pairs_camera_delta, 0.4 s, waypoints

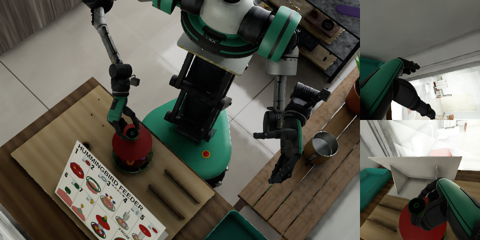R -175 45 1513, 48 75 46, -66 65 -38, 25, tips 15 19 124, 16 73 125, 7 45 63, -10 43 56, -22 42 51. L 216 92 1048, -86 34 -38, -39 -92 6, 96, tips 15 12 123, 21 -106 124, 4 -106 125, -13 -107 122, -28 -104 102. Base. Camera 1628, 10 -44 -89

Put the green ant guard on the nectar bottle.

R: position x=+0 y=+1 z=+2 grip=-15 thumb thumb_x=+2 thumb_y=+22 thumb_z=-5 index index_x=+2 index_y=-21 index_z=-6 middle middle_x=+0 middle_y=+0 middle_z=+0 ring ring_x=+0 ring_y=+0 ring_z=+0 little little_x=+0 little_y=+0 little_z=+0 | L: position x=+0 y=+0 z=+0
